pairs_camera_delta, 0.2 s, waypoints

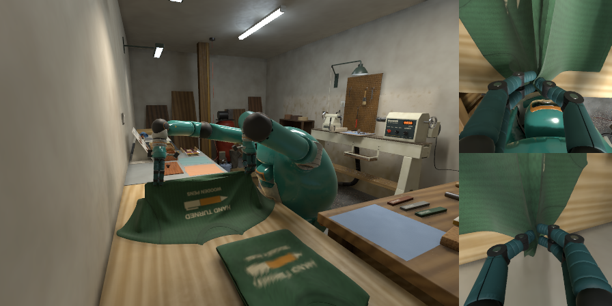R -296 120 909, 1 99 -17, 36 -16 -92, 0, tips 0 -8 145, 12 9 146, -12 9 147. L 87 84 1049, 0 97 22, -37 -21 91, 0, tips 0 8 145, 12 -7 146, -12 -7 146. Base. Camera 474, 0 -98 -21

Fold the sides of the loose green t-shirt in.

R: position x=+6 y=-20 z=-22 rotation rx=-4.2 ry=-0.1 rz=-1.7 grip=-1 thumb thumb_x=+0 thumb_y=+25 thumb_z=-14 index index_x=+0 index_y=-20 index_z=-10 middle middle_x=+0 middle_y=-21 middle_z=-10 | L: position x=+6 y=-19 z=-21 rotation rx=-0.1 ry=+0.1 rz=-0.2 thumb thumb_x=+0 thumb_y=-24 thumb_z=-14 index index_x=+0 index_y=+18 index_z=-10 middle middle_x=+0 middle_y=+19 middle_z=-10
